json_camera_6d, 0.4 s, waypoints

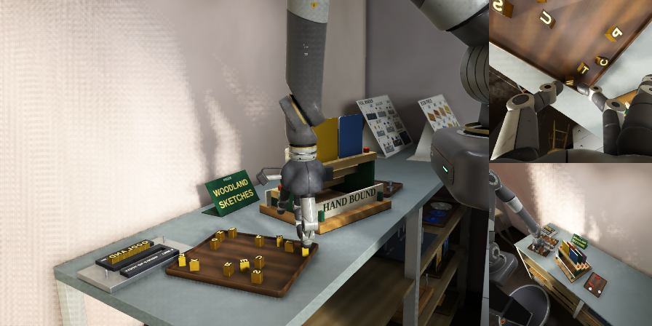R 134 158 936, 5 97 25, -9 -24 97, 26, tips 0 -26 176, 30 124 157, 0 23 179, -30 125 157. Base. Camera 1297, -5 -98 -21
{"arm": {"position": [0.134, 0.158, 0.936], "rotation": [-0.995, 0.068, -0.070, -0.085, -0.244, 0.966], "gripper": 0.026, "thumb": [0.000, -0.026, 0.176], "index": [0.030, 0.124, 0.157], "middle": [0.000, 0.023, 0.179], "ring": [-0.030, 0.125, 0.157]}, "base": [0.000, 0.000, 0.000]}

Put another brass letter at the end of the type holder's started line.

{"arm": {"position": [0.135, 0.168, 0.938], "rotation": [-0.995, 0.067, -0.071, -0.085, -0.244, 0.966], "gripper": 0.026, "thumb": [0.000, -0.026, 0.175], "index": [0.030, 0.124, 0.157], "middle": [0.000, 0.024, 0.178], "ring": [-0.030, 0.125, 0.157]}, "base": [0.000, 0.000, 0.000]}
